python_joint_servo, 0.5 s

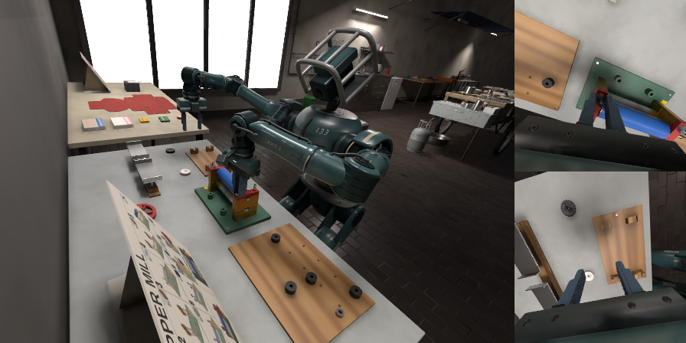R joints 132 66 -115 97 -73 102 -60, 426 -380 160, 0 -1 -100, -100 1 0, 55. L joints 101 26 -85 93 101 -99 78, 456 77 116, 0 0 -100, 17 -99 0, 17. Torso joints 268. Base. Camera 790 593 522, -53 -70 -48, -82 56 11
right.servo_j([2.300, 1.153, -2.014, 1.696, -1.269, 1.773, -1.053])
right.gripper.move(0.055)
left.servo_j([1.770, 0.448, -1.487, 1.626, 1.766, -1.728, 1.368])
left.gripper.move(0.017)
torso.move(0.268)
base.move(0.000, 0.000, 0.000)

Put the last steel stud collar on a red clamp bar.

left.servo_j([1.770, 0.449, -1.487, 1.628, 1.766, -1.728, 1.369])
left.gripper.move(0.028)
